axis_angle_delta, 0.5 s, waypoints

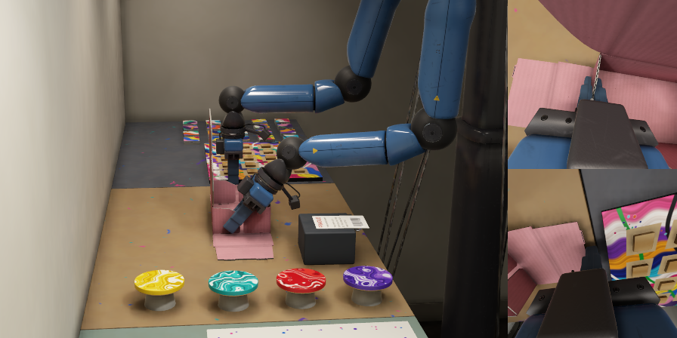R 475 -268 20, 0 0 -100, -5 -100 0, 0. L 511 90 26, 64 -3 -77, -4 -100 0, 7. Base. Camera 652 1876 717, -10 -95 -30, -99 11 0

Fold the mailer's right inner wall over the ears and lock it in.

right position: 0.2 0.1 -0.1; rotation: -0.47 -0.87 -0.16 0.2
left position: -0.1 0.3 -0.6; rotation: 0.72 -0.58 -0.38 0.4; gripper: 0.0
base: 0.0 0.0 0.0
